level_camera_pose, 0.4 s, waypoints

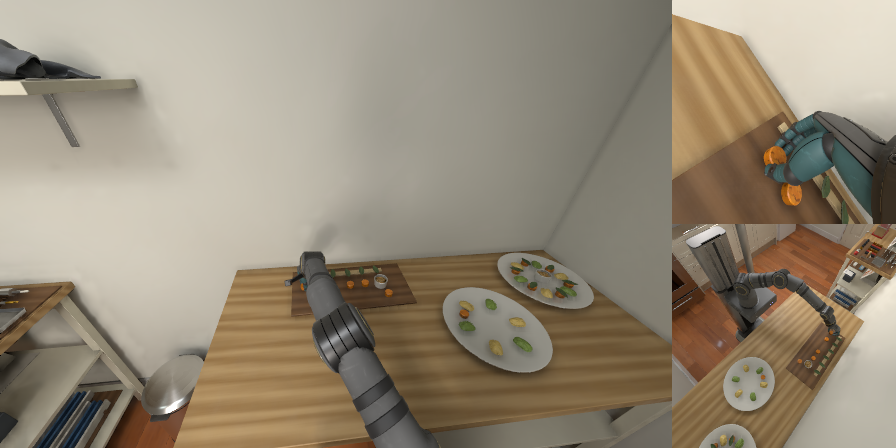R -115 649 632, 1 100 0, -35 0 94, 23, tips 13 20 105, 18 55 105, 3 55 105. Base. Camera 688, 0 52 85, 100 0 0
R471662408501600500465500594023t500500500i500500500m500500500 B500500500

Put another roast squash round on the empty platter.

R504656396501600500470500595008t501504499i500498499m500499500
